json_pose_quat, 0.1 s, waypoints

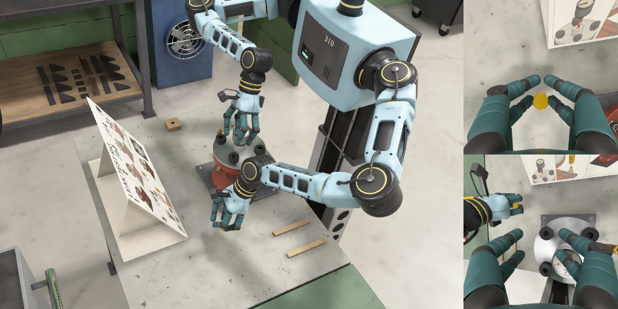R 359 17 245, 32 27 -91, 2 -96 -27, 49, tips 18 -33 131, 19 33 131, -19 32 131, -19 -33 131. L 474 164 81, 40 -8 -91, -17 -98 1, 4, tips 18 12 129, 19 -8 128, -19 -18 131, -19 18 131. Base. Camera 817 791 1073, -35 -61 -71, -90 44 6
{"right": {"position": [0.359, 0.017, 0.245], "rotation": [0.139, -0.977, 0.012, -0.160], "gripper": 0.049, "thumb": [0.018, -0.033, 0.131], "index": [0.019, 0.033, 0.131], "middle": [-0.019, 0.032, 0.131], "ring": [-0.019, -0.033, 0.131]}, "left": {"position": [0.474, 0.164, 0.081], "rotation": [0.021, 0.974, -0.084, 0.208], "gripper": 0.004, "thumb": [0.018, 0.012, 0.129], "index": [0.019, -0.008, 0.128], "middle": [-0.019, -0.018, 0.131], "ring": [-0.019, 0.018, 0.131]}, "base": [0.000, 0.000, 0.000]}

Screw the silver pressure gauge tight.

{"right": {"position": [0.361, -0.001, 0.246], "rotation": [0.136, -0.978, 0.012, -0.158], "thumb": [0.018, -0.033, 0.130], "middle": [-0.019, 0.042, 0.133]}, "left": {"position": [0.474, 0.163, 0.081], "rotation": [0.018, 0.974, -0.088, 0.208], "gripper": 0.003, "index": [0.019, -0.009, 0.128], "middle": [-0.019, -0.008, 0.128], "ring": [-0.019, 0.009, 0.127]}, "base": [0.001, 0.000, 0.001]}
